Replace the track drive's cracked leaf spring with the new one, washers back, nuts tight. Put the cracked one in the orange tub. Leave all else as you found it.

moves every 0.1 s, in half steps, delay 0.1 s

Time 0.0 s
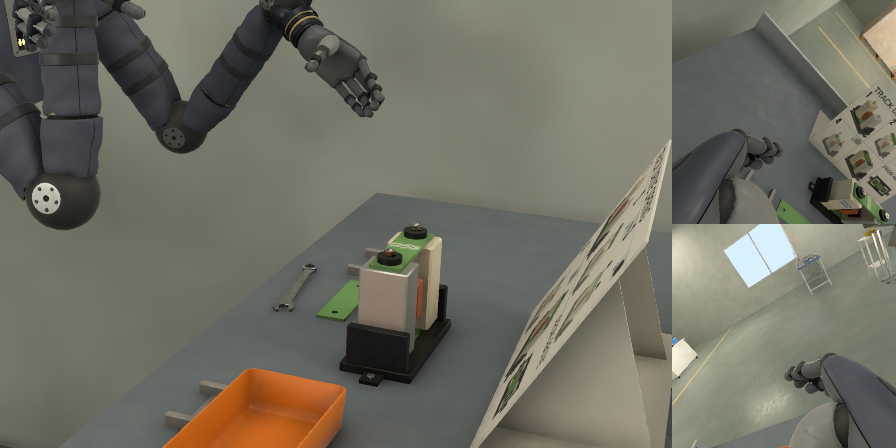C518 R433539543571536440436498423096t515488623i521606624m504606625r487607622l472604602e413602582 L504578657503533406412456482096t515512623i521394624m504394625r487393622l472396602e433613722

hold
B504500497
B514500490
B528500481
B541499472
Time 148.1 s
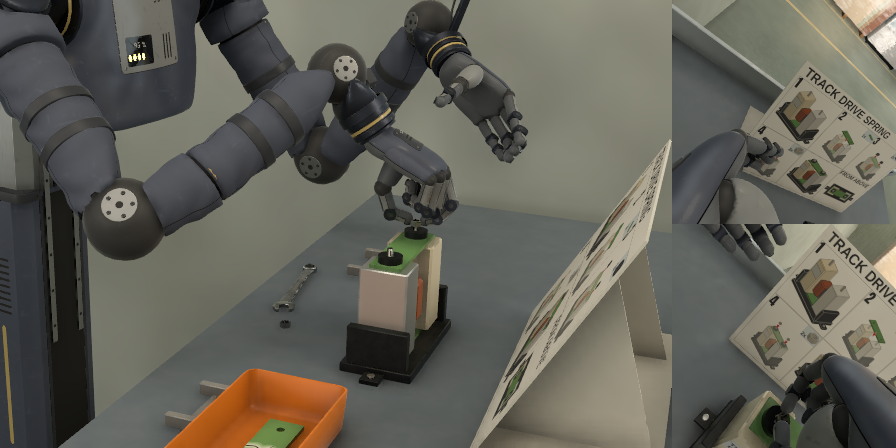C518 R527608572501600500598499480002t518534607i519558608m506545562r490543556l478542550e441597542 L549578597478533408410456506096t515512623i521394624m504394625r487393622l472396602e496613679

R505502503
R504502501
R500500498
hold
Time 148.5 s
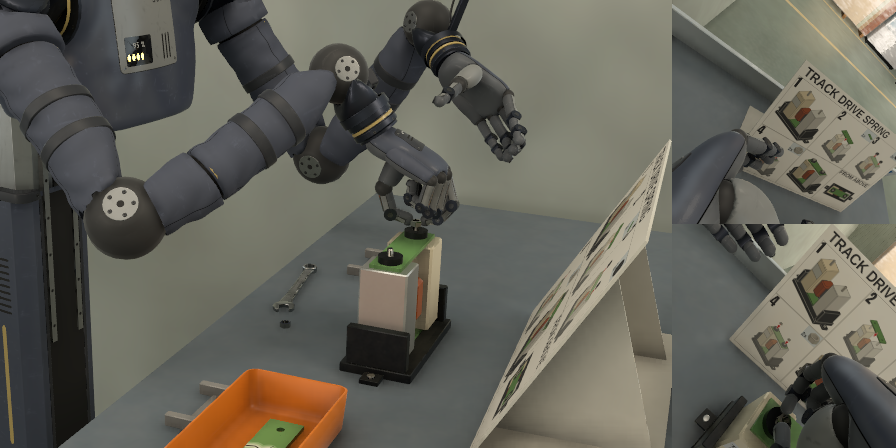C518 R527608573500600500598500480003t517533607i519557607m506545562r490543556l478542550e441597542 L548578597478533408410456506096t515512623i521394624m504394625r487393622l472396602e496613679

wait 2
R500502498t500503498i500497498
Rt500501499i500499499
Rt500499500i500501500
Rt500497500i500502500
Rt500496500i500503500
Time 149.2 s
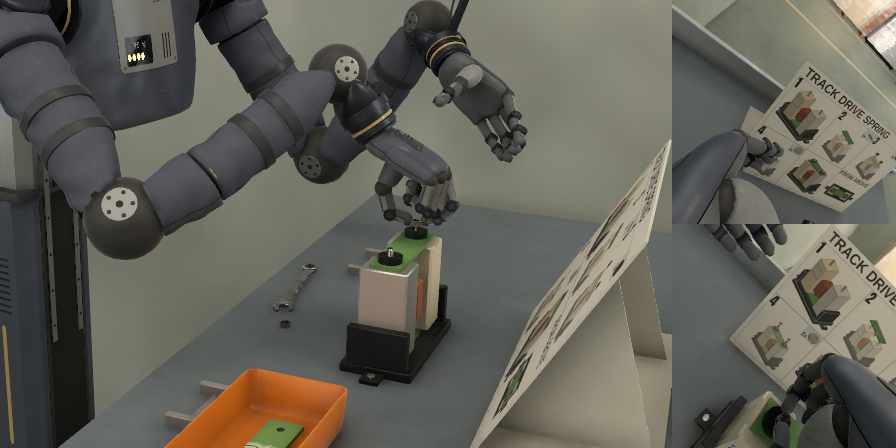C518 R527608572500600500598500480004t518533607i519558607m506545562r490543556l478542550e441597542 L548578598478533408410456506096t515512623i521394624m504394625r487393622l472396602e496613679

R500500500t500496500i500503500
Rt500498500
Rt500501500i500503500m500499505r500500503l500498504
Ri499502500m500498507r500499504l500499503
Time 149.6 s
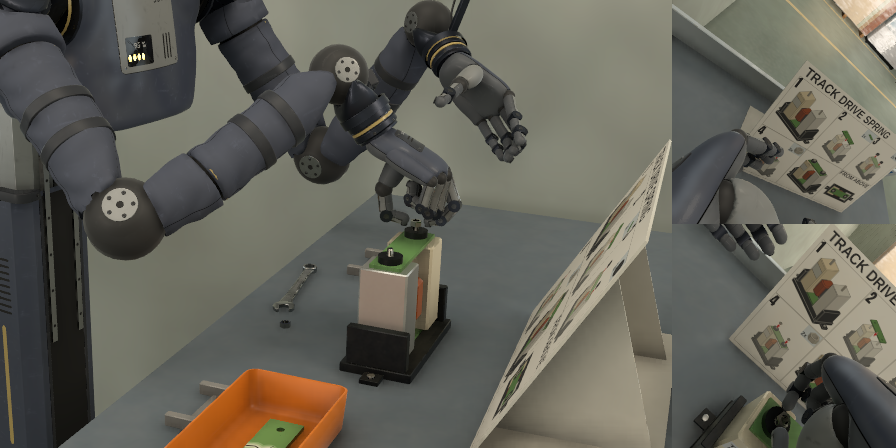C518 R527608572500600500598500480010t518528607i519561607m506545562r490543556l478542551e441597542 L549578598478533408410456506096t515512623i521394624m504394625r487393622l472396602e496613679

Rm500499508r500498507l501498505
Rm500500506r500499504l501499503
Rm500500504r500501503
Rr500500502l500500502
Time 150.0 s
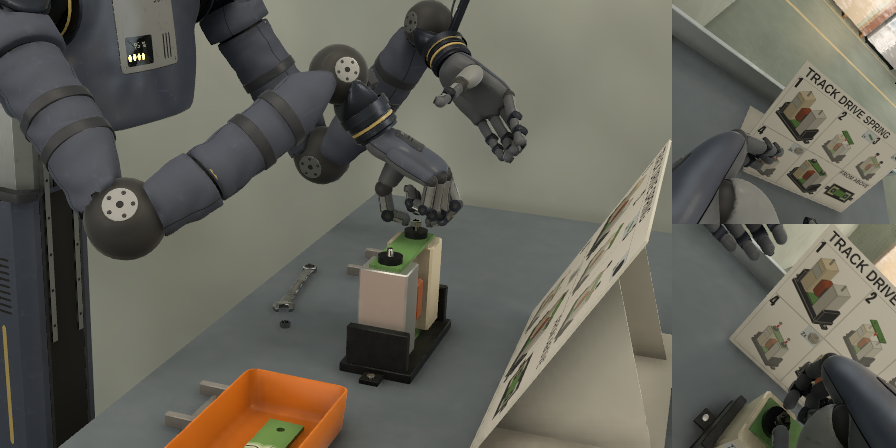C518 R527608572500600500598500480008t518530607i518563607m507543572r490541563l479539556e441597542 L549578597478533408410456506096t515512623i521394624m504394625r487393622l472396602e496613679

R499500504m500500502
R494502517l500500502
R488506528r500499501l500500502
R486504509r500499501
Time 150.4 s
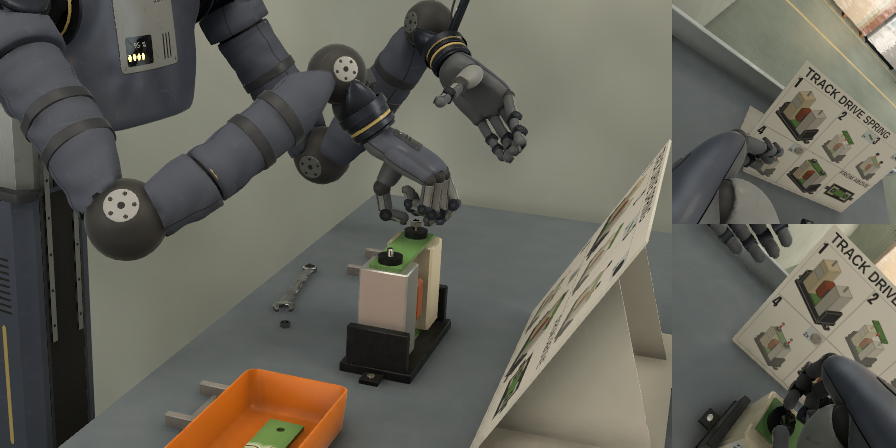C518 R527608575500600500598500480008t518530607i518563607m507543574r490541564l478539558e441597542 L549578597478533408410456506096t515512623i521394624m504394625r487393622l472396602e496613679

R486500480r500500501
R490500463r500500501
R497502456i500499500
R512502466
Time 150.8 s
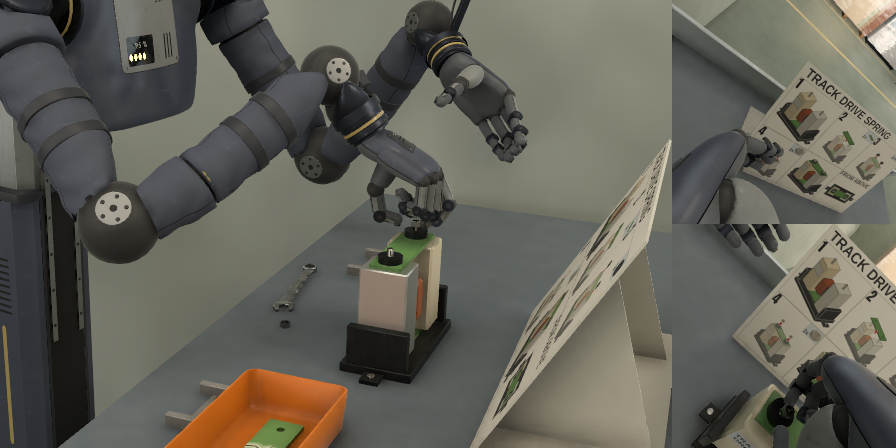C518 R525608572500600500598500481009t518530607i518566608m507543574r490540566l478539559e439598541 L549578598478533408410456506096t515512623i521394624m504394625r487393622l472396602e496613679

R528500486
R528498510
R522498530
R510500537
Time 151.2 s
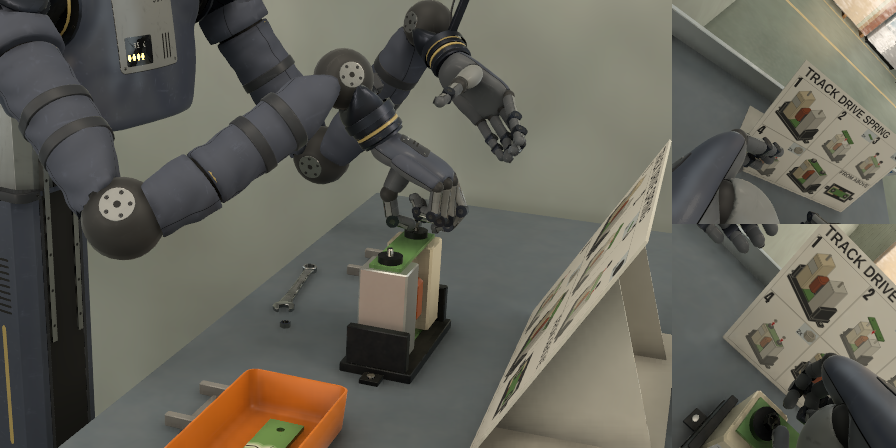C518 R529609570500600500598500480009t516529607i518564608m507543574r490540566l478539559e441596541 L548578597478533408410456506096t515512623i521394624m504394625r487393622l472396602e496613679

R501500541
R489500539t507502499e503494497
R478500526e493486476 L507502508
R475502494e482490471
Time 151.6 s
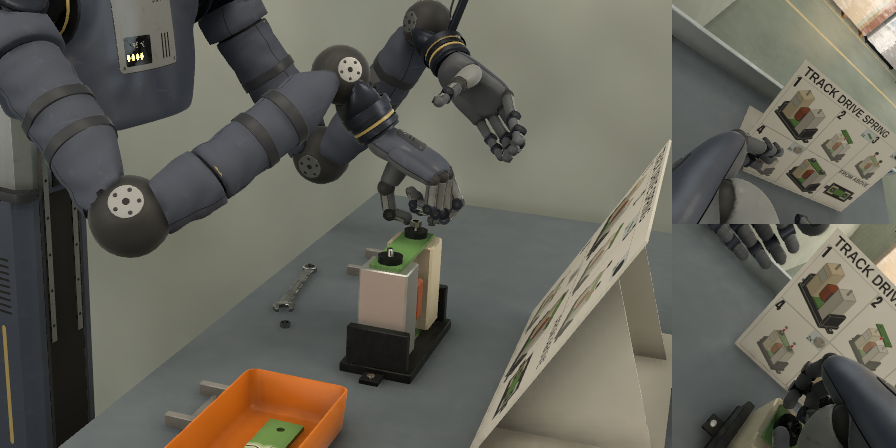C518 R528608577501600500598499481008t518530607i518564608m507543574r490540566l478539559e442596543 L548578598478533408410456506096t515512623i521394624m504394625r487393622l472396602e496613679

R478500469t499500500 L497498495
R486498460 L495498495
R497500460
R513502470 L500500500
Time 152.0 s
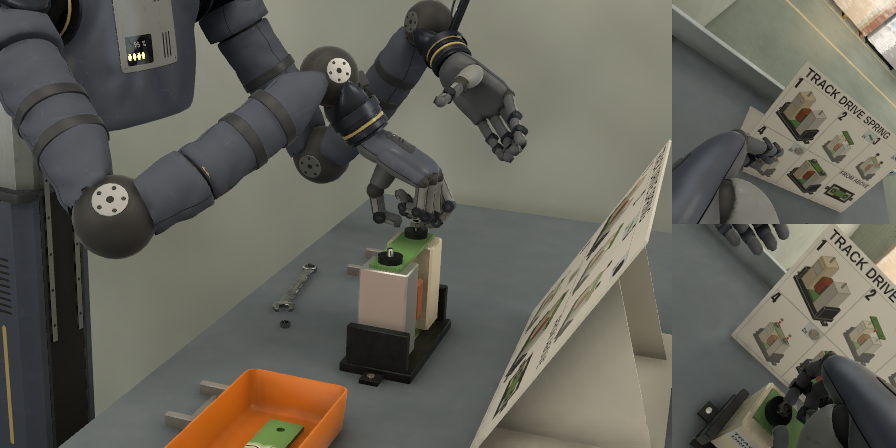C518 R525608571500600500598500481009t518530607i518566608m507543574r490540566l478539559e439595538 L549578598478533408410456506096t515512623i521394624m504394625r487393622l472396602e496612679

R528500486
R530498511
R520500529
R510500537 L500500502
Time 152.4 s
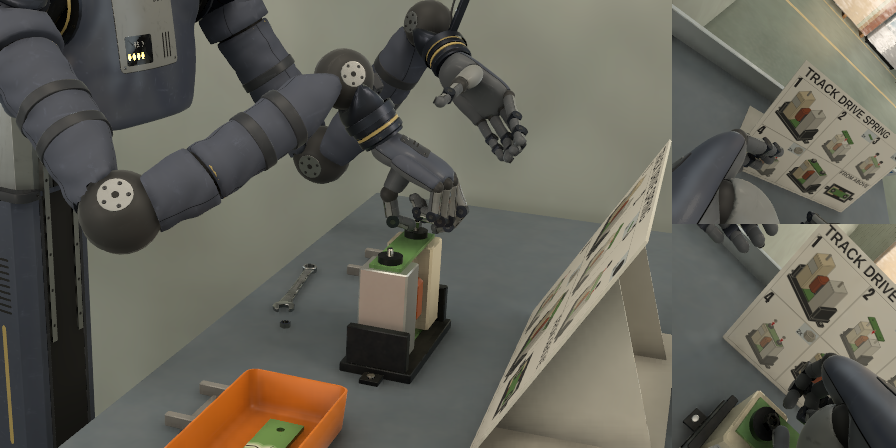C518 R529609570500600500598500480009t515530607i518564608m507543574r490540566l478539559e440593538 L548578597478533408410456506096t515512623i521394624m504394625r487393622l472396602e496612679

R503500544t504501499
R489500539t507502498
R478500524 L507502508
R475502494t501501499
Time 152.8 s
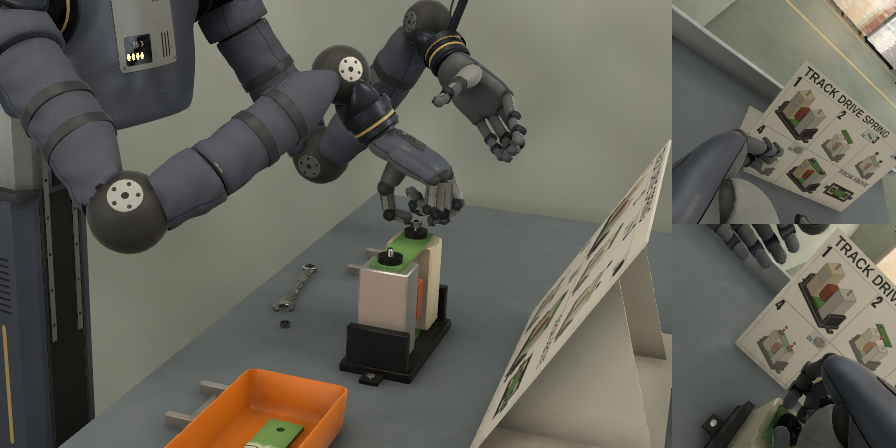C518 R528609576501600500598499481008t518530606i518564608m507543574r490540566l478539559e442594541 L548578598478533408410456506096t515512623i521394624m504394625r487393622l472396602e496613679

R478500469t499500500 L497498495
R486498460
R496500462
R513502470 L500500500
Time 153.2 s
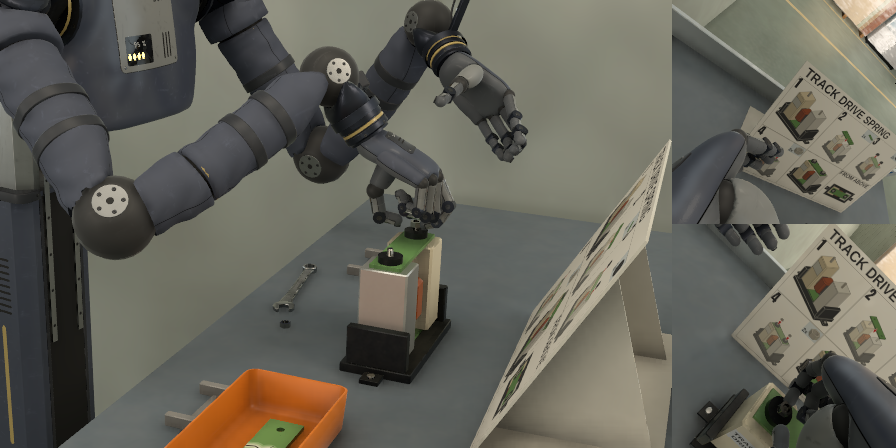C518 R525609571500600500598500481009t518531606i518566608m507543574r490540566l478539559e439595538 L549578598478533408410456506096t515512623i521394624m504394625r487393622l472396602e496612679

R528500486 L498500500
R530498511
R520500529
R510500539
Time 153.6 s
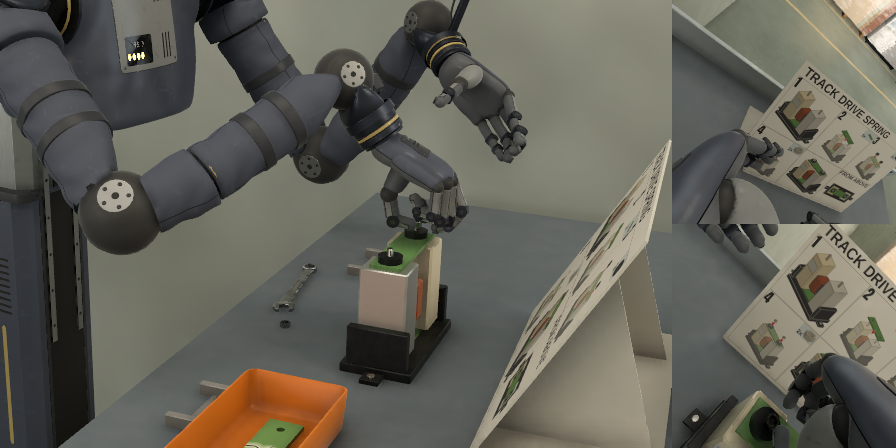C518 R529609569500600500598500480008t516530606i518564608m507543574r490540566l478539559e440594538 L548578597478533408410456506096t515512623i521394624m504394625r487393622l472396602e496613679

R503500544
R489500539t507501500
R480500524t506502499 L507502508
R474502496500500502500t501501500
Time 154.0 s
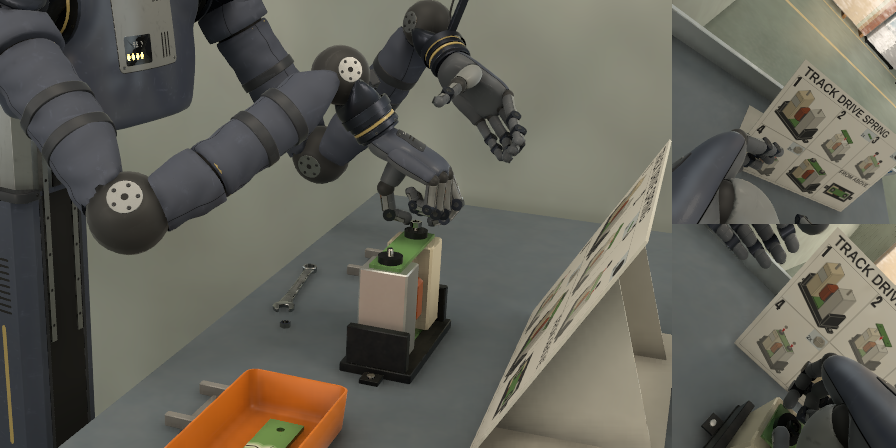C518 R528609576501600500598499481008t518530607i518564608m507543574r490540566l478539559e442595541 L548578598478533408410456506096t515512623i521394624m504394625r487393622l472396602e496613679

R476500470t499500500
R487498458e481494473 L495498495
R498500461e487490477
R513502470
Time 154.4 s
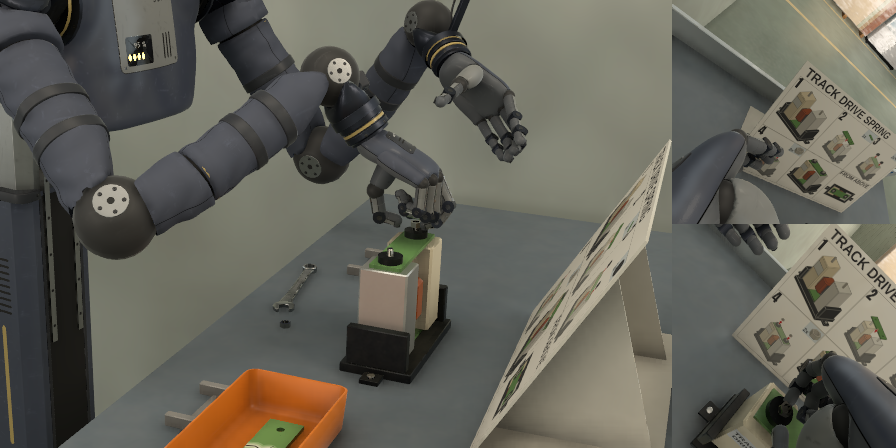C518 R525609571500600500598500481009t518530607i518566608m507543574r490540566l478539559e439595538 L549578598478533408410456506096t515512623i521394624m504394625r487393622l472396602e496613679

R528498486
R528498510
R520500529
R510500537
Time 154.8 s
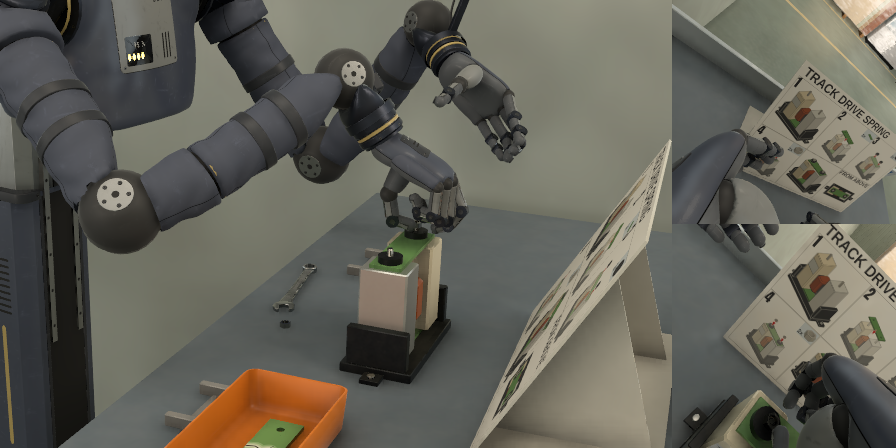C518 R529609570499600500598501481009t516529607i518564608m507543574r490540566l478539559e441593538 L548578597478533408410456506096t515512623i521394624m504394625r487393622l472396602e496613679

R503500542t503501499
R489500539t506502498
R479500522t505503498 L507502508
R475500494t501501500
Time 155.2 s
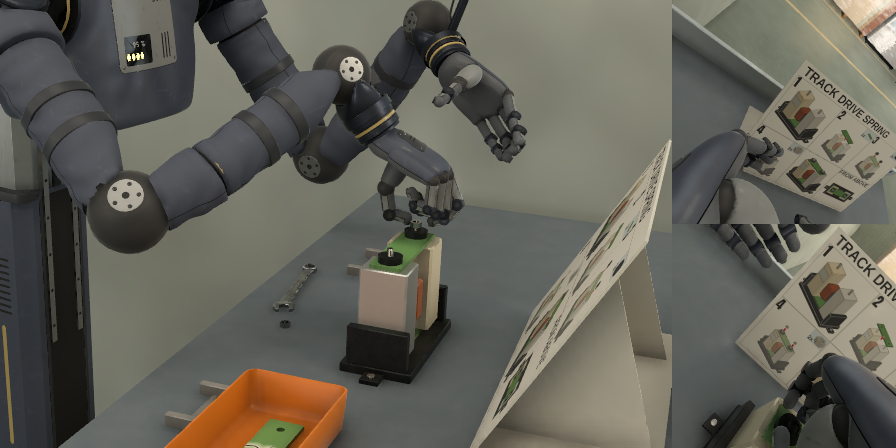C518 R528609576500600500598500481008t518530606i518564608m507543574r490540566l478539559e442594541 L549578598478533408410456506096t515512623i521394624m504394625r487393622l472396602e496613679

R478500470t499500500 L497498495
R486500460 L495498495
R497502460
R513502470 L498500500
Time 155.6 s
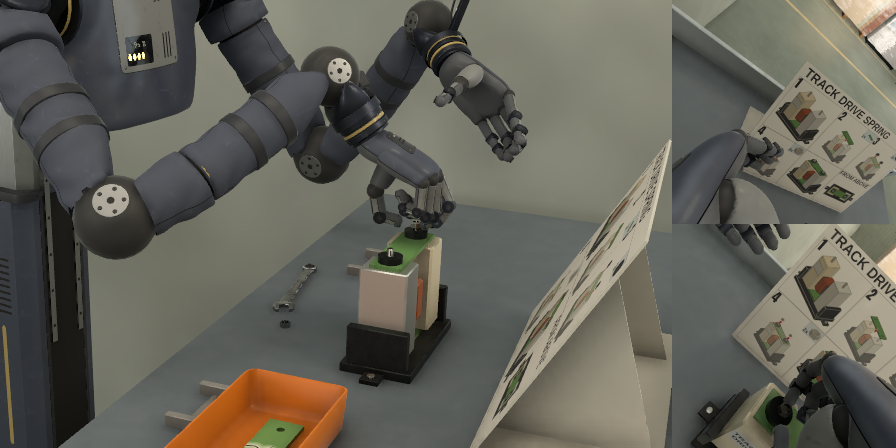C518 R525609571500600500598500481009t518530606i518566608m507543574r490540566l478539559e439595538 L549578598478533408410456506096t515512623i521394624m504394625r487393622l472396602e496612679

R527498488 L498500498
R528498510 L500500500
R520500529
R510500537
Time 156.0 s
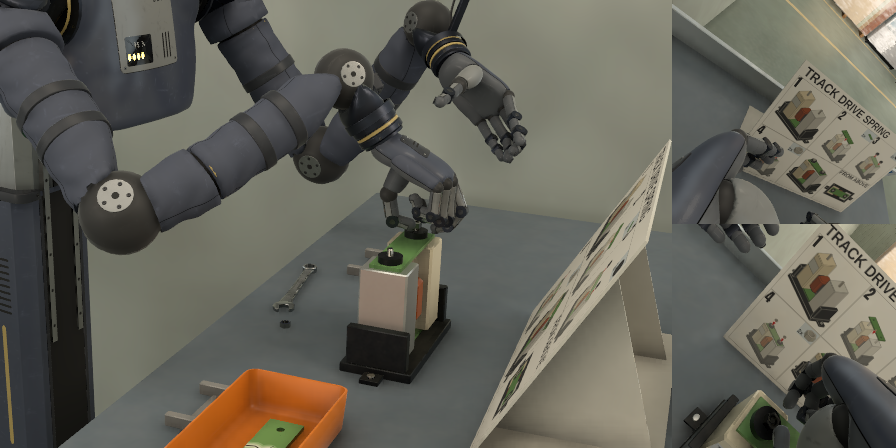C518 R529609570500600500598500481008t516530606i518564608m507543574r490540566l478539559e440594538 L548578597478533408410456506096t515512623i521394624m504394625r487393622l472396602e496613679

R503500542
R489500539t507501499
R480500524 L507502508
R474500496t502501500
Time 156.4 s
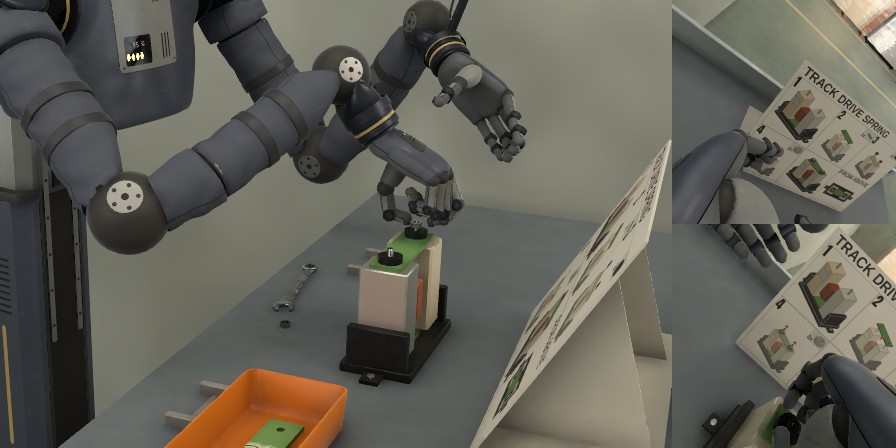C518 R528609576500600500598500481008t518530606i518564608m507543574r490540566l478539559e442595541 L548578598478533408410456506096t515512623i521394624m504394625r487393622l472396602e496613679

R478500470t499500500 L497500495
R487500458
R497502460
R513502470e499488485
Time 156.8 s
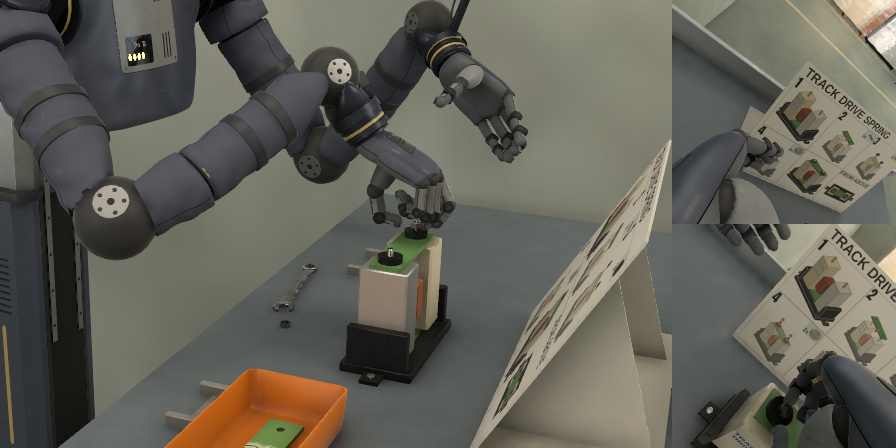C518 R525609571500600500598500481009t518530606i518566608m507543574r490540566l478539559e439595538 L549578598478533408410456506096t515512623i521394624m504394625r487393622l472396602e496613679

R527498488 L498498500
R529498508 L500498502
R520500529
R510500537
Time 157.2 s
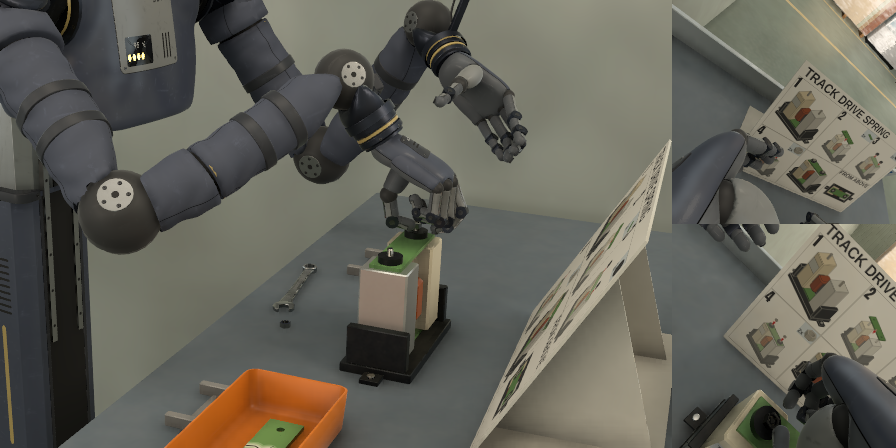C518 R529609570499600500598501481009t516530606i518564608m507543574r490540566l478539559e440593538 L548578597478533408410456506096t515512623i521394624m504394625r487393622l472396602e496613679

R503498542t503501500
R489498539t506502499
R479500522t506503498
R475502494t501501499
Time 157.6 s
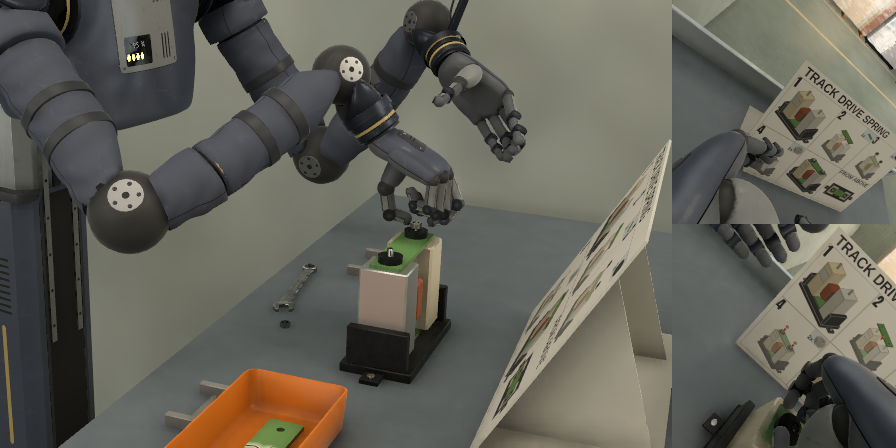C518 R528609577500600500598500481008t518530607i518564608m507543574r490540566l478539559e442594541 L549578598478533408410456506096t515512623i521394624m504394625r487393622l472396602e496613679

R478500470t499500500
R486498460
R497500460
R513502470 L498500498
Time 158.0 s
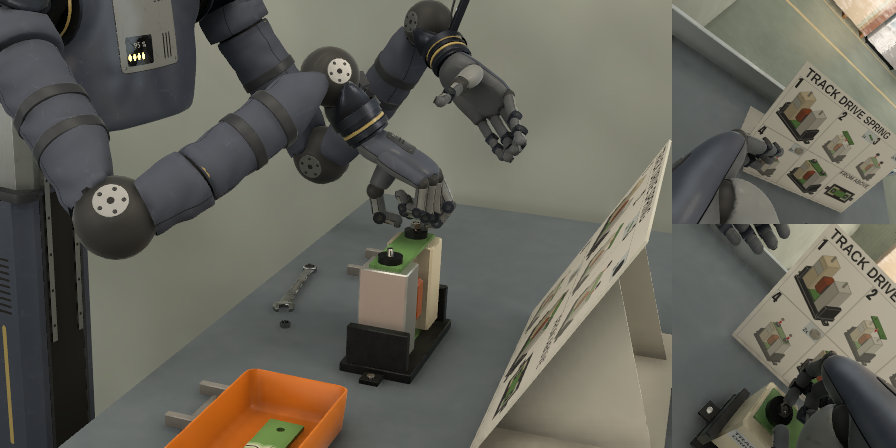C518 R525609571500600500598500481009t518531606i518566608m507543574r490540566l478539559e439595538 L549578598478533408410456506096t515512623i521394624m504394625r487393622l472396602e496613679

R528500484
R524498495 L500500502
hold
R502500502
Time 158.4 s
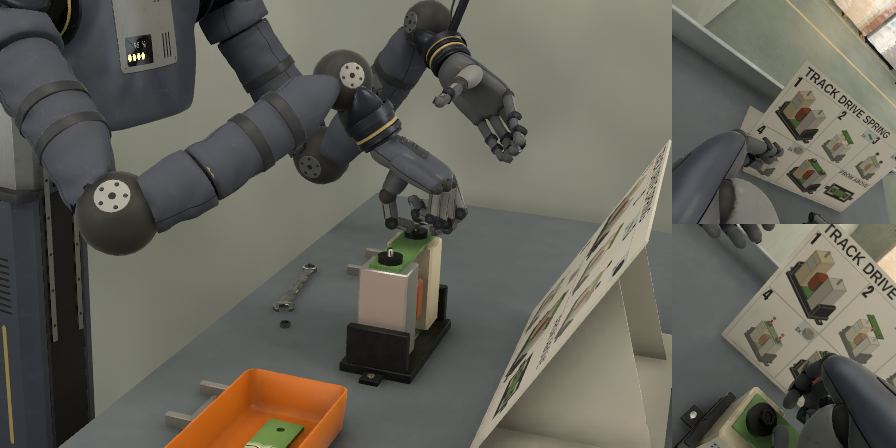C518 R529609568500600500598500481008t518530606i518564608m507543574r490540566l478539559e440594537 L548578598478533408410456506096t515512623i521394624m504394625r487393622l472396602e496613679

hold
R500500502
R505500515
R510500529
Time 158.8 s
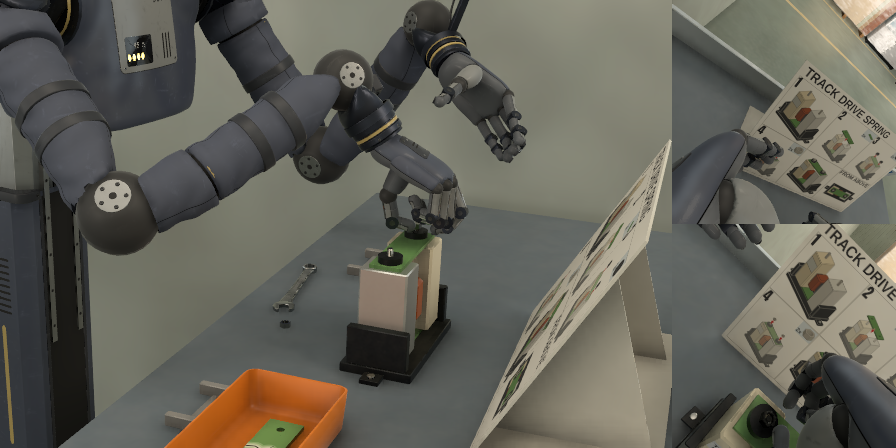C518 R529609568500600500598500481008t518530606i518564608m507543574r490540566l478539559e440594538 L548578597478533408410456506096t515512623i521394624m504394625r487393622l472396602e496613679

R508500537
R505500544
R491500539t506501499
R479500522t506502498
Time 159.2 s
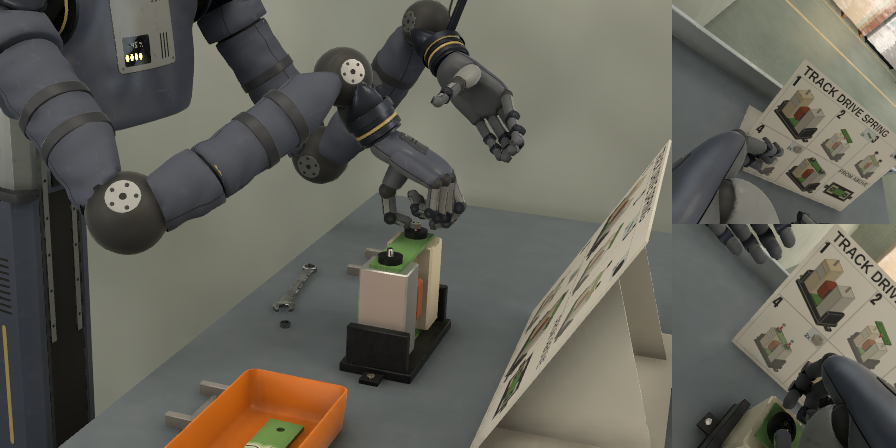C518 R529609575500600501598500481009t516529607i518564608m507543574r490540566l478539559e442594541 L548578597478533408410456506096t515512623i521394624m504394625r487393622l472396602e496613679

R473500492t501501500
R476500468t499500500 L497498495
R486500460
R498502463
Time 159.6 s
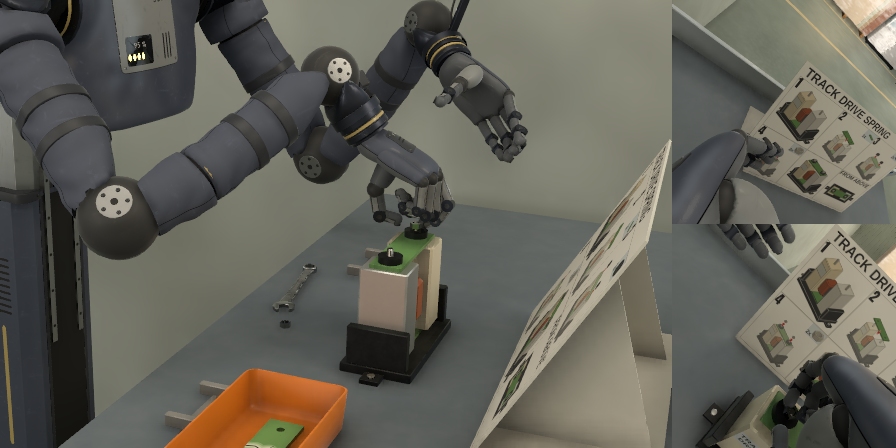C518 R525609574501600500598499481010t518530606i518567609m507543574r490540566l478539559e439596539 L548578598478533408410456506096t515512623i521394624m504394625r487393622l472396602e496613679

R513500470
R528498486
R530500511e523488509
R522500530
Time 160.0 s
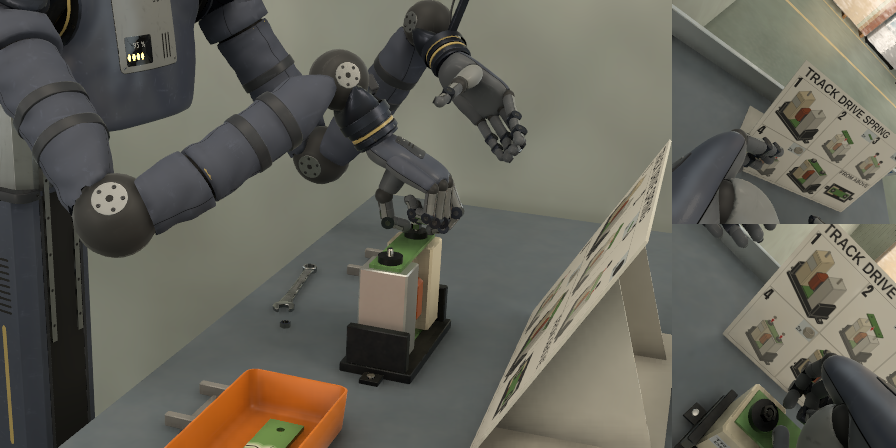C518 R528609568500600500598500481008t518530606i518564608m507543574r490540566l478539559e439594537 L548578597478533408410456506096t515512623i521394624m504394625r487393622l472396602e496613679

R510500537
R503498542
R489498541t507502499
R478498526t507503498 L505502507
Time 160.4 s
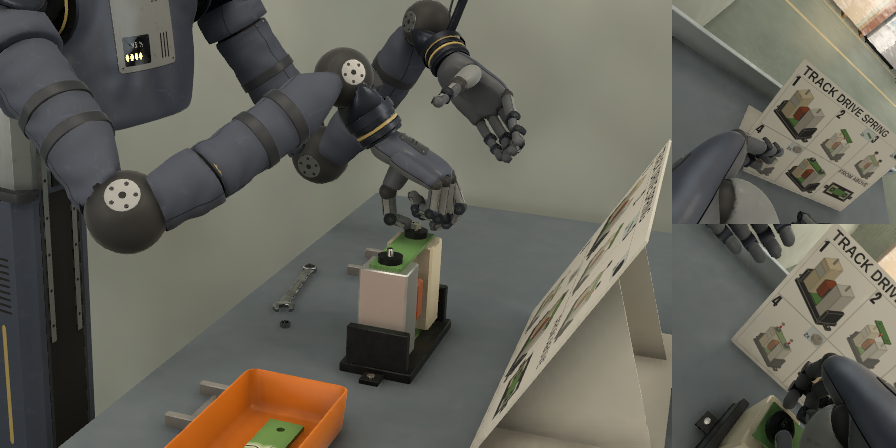C518 R529609575500600501598500481009t515529607i518564608m507543574r490540566l478539559e442594540 L548578597478533408410456506096t515512623i521394624m504394625r487393622l472396602e496613679

R474502496t502501499 L503500505
R478502469t499500500 L497498495
R487500458
R497500460
